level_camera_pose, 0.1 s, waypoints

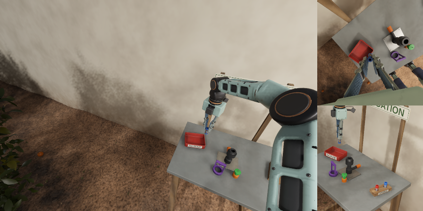R 287 589 565, 1 100 -1, 71 -1 -71, 17. Base. Camera 1554, 0 61 80, 100 0 0
R572647391501600499571499429017 B500500500

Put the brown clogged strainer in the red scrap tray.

R562662400501600500571499430012
